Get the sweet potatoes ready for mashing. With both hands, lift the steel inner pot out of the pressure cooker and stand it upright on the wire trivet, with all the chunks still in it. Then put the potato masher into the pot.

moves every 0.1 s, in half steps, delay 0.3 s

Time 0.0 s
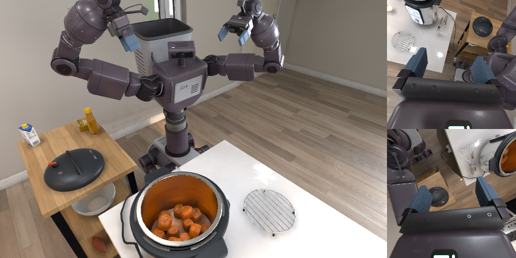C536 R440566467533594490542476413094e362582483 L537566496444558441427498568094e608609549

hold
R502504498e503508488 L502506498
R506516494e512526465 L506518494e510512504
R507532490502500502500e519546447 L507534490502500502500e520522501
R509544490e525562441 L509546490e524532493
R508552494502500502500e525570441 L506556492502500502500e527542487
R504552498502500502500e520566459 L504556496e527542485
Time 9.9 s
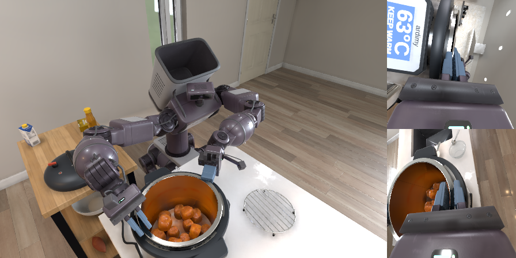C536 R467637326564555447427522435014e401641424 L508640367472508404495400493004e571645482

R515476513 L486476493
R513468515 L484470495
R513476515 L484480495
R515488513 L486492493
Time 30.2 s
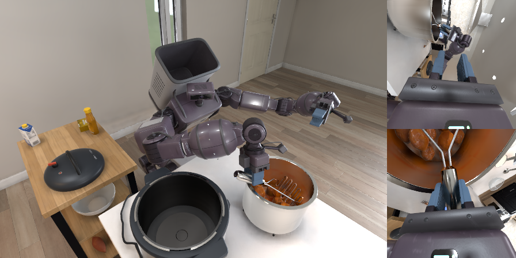C536 R548651378507596472536472411031e464636405 L623631437436508424493400496030e636676543

hold
hold
hold
R502502502
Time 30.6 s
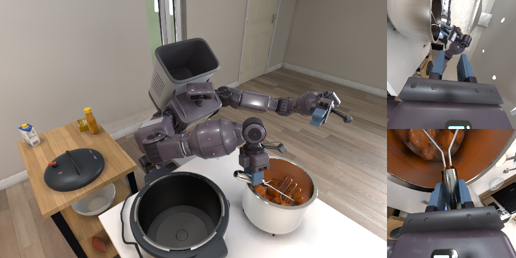C536 R547650378507596472536472411031e464636405 L623631437436508424493400496030e636675543

R504506502
R506510502
R506510502
R506510502
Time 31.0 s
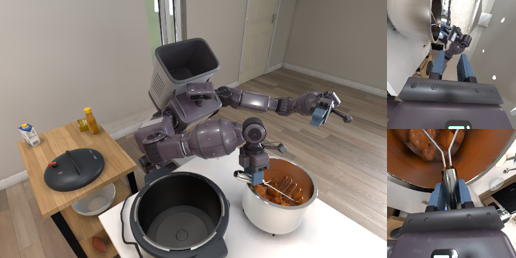C536 R548651378507596472536472411031e465637405 L623631437436508424493400496030e636675543

R500498500
R500498500
hold
hold
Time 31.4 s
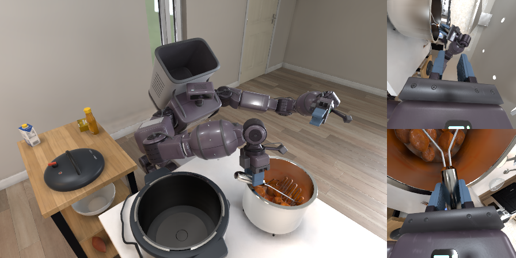C536 R548652378507596472536472411031e465637405 L622631437436508424493400496030e636675543

hold
hold
R500500500500500500510
hold
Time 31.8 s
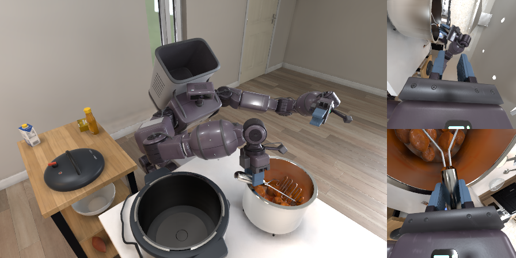C536 R548652378507596472536472411031e465637405 L623631437436508424493400496030e636675543

hold
hold
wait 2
R500496502
R500478506
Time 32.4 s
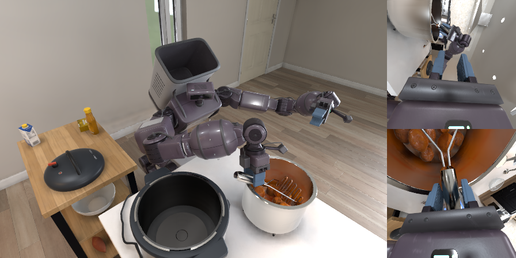C536 R548651378507596472536471411040e465637405 L623631437436508424493400496030e636675543

R498454510
R497430514
R495418514
R491412518
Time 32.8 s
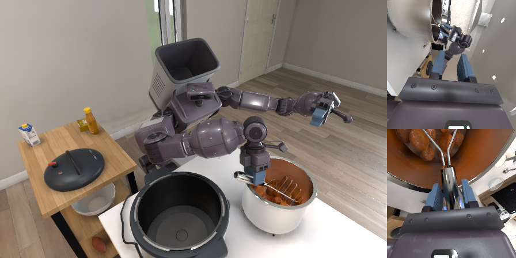C536 R548647379507596472536472411041e466635406 L623631437436508424493400496030e636675543

R482416531
R464430548
R455448556e464472508
R453464554e457470512
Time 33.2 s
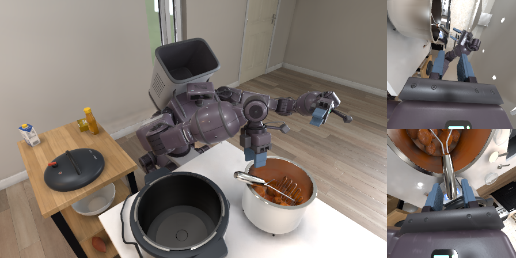C536 R546629384507596472536472411041e468627409 L623631437435508424493400496030e636675543

R460474550e459472512
R468480542e467476512
R477486529e476482509
R489492515e488492505
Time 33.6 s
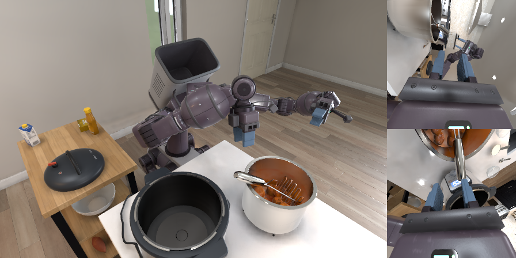C536 R536620395507596472536471411041e460622412 L623631437435508424493400496030e636676543

Re496496502
hold
R500502498
hold
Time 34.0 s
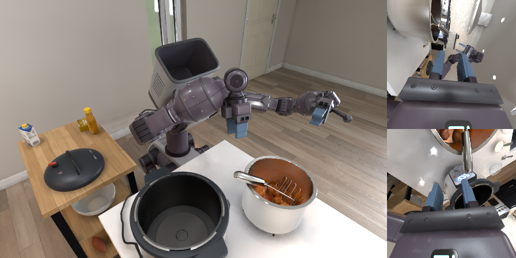C536 R533618399507596472536471411041e456619413 L622631438436508424493400496030e636675543

hold
hold
hold
hold
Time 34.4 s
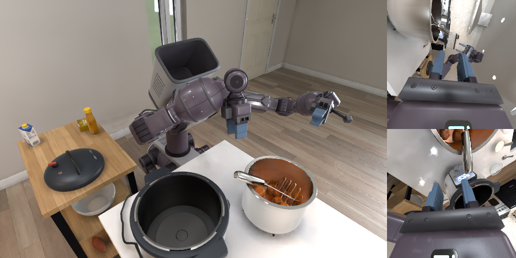C536 R533618399507596472536472411041e456619413 L622631437436508424493400496030e636675543

hold
hold
hold
hold
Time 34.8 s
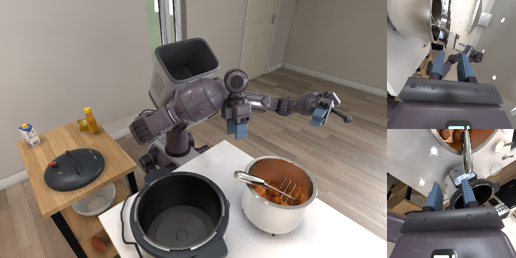C536 R533618399507596472536472411041e456619413 L623631437436508424493400496030e636675543

hold
hold
hold
hold
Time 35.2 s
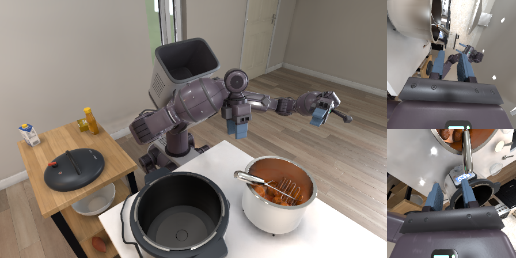C536 R533618399507596472536472411041e456619413 L623631437436508424493400496030e636675543

hold
hold
hold
hold
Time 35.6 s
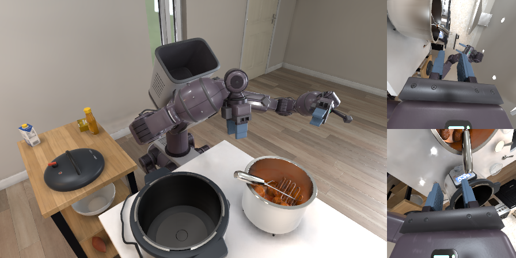C536 R533618399507596472536472411041e456619413 L623631437436508424493400496030e636675543

done
